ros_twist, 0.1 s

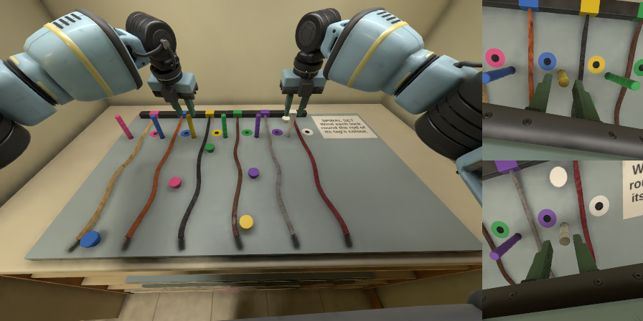R 686 -197 921, 9 -1 -100, -4 -100 1, 32. L 699 147 923, 26 -4 -96, -19 -98 -1, 32. Base. Head -3 47. Camera 227 -4 1192, 68 -4 -73, -5 -100 0

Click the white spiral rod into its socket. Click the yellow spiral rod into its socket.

right_twist: {linear: {x: 0.003, y: 0.000, z: -0.095}, angular: {x: 0.00, y: 0.00, z: 0.00}}
right_gripper: {position: 0.032}
left_twist: {linear: {x: 0.003, y: -0.004, z: -0.116}, angular: {x: -0.05, y: -0.08, z: 0.00}}
left_gripper: {position: 0.032}
cmd_vel: {linear: {x: 0.000, y: 0.000}, angular: {z: 0.00}}
head: {pan: 0.00, tilt: 0.00}
